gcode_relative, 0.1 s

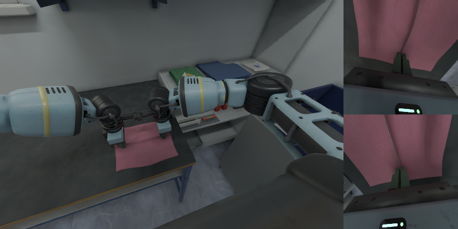R 516 -93 13, 0 -2 -100, 100 -1 0, 3. L 523 84 13, 0 1 -100, -100 1 0, 2. Base. Head -18 45. Camera 185 -25 486, 67 -22 -71, -31 -95 0

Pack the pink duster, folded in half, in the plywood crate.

T1 G91 G1 X-0.4 Y0.2 Z3.0 A0.2 B0.2 C0.0 S5.7
T2 G91 G1 X0.0 Y-0.5 Z3.5 A0.0 B0.0 C0.0 S0.0
